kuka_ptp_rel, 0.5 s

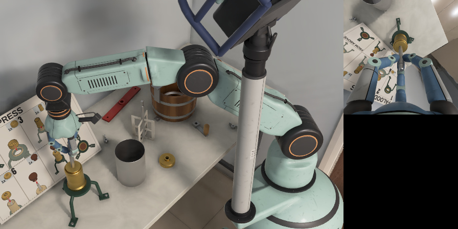R joints -70 45 51 -8 82 -60, 226 599 285, 1 0 -100, -66 75 -1, 6, tips 0 -12 146, 10 7 147, -7 5 146. Torso joints 279. Base. Camera -568 685 1205, 62 -32 -72, -44 -90 2

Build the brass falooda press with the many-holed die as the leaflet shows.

PTP_REL {A1 0.43, A2 0.78, A3 4.84, A4 -0.10, A5 -5.66, A6 -6.80}
GRIP(1.6)
SET_index({index_x -0.3, index_y -0.7, index_z -1.1})
